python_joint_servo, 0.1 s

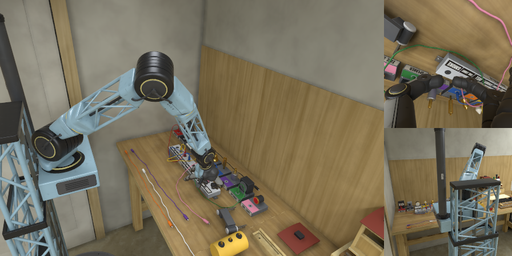R joints 45 50 32 116 -36 8 -112, 696 -134 97, 32 20 -92, -53 85 0, 16, tips 0 -20 158, 30 124 157, 0 18 160, -30 124 157. Torso joints 664. Base. Camera 112 -981 973, 42 77 -47, 89 -46 5
arm.servo_j([0.782, 0.866, 0.551, 2.021, -0.635, 0.138, -1.963])
arm.gripper.move(0.016)
arm.move_thumb(0.000, -0.020, 0.158)
arm.move_index(0.030, 0.124, 0.157)
arm.move_middle(0.000, 0.018, 0.160)
arm.move_ring(-0.030, 0.124, 0.157)
torso.move(0.664)
base.move(0.000, 0.000, 0.000)

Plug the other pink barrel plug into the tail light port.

arm.servo_j([0.904, 0.823, 0.648, 2.049, -0.633, 0.208, -2.003])
arm.move_ring(-0.030, 0.125, 0.157)
